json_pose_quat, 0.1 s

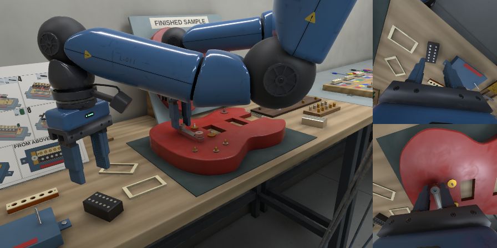R 535 130 79, 0 -1 -100, -22 -98 1, 28. L 446 450 103, 0 0 -100, -24 97 0, 48. Base. Camera 13 624 340, 67 -66 -35, -71 -70 -5
{"right": {"position": [0.535, 0.130, 0.079], "rotation": [0.003, 0.994, -0.112, -0.001], "gripper": 0.028}, "left": {"position": [0.446, 0.450, 0.103], "rotation": [0.001, 0.123, -0.992, 0.001], "gripper": 0.048}, "base": [0.000, 0.000, 0.000]}

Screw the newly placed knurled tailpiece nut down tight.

{"right": {"rotation": [0.004, 0.994, -0.106, -0.002]}}
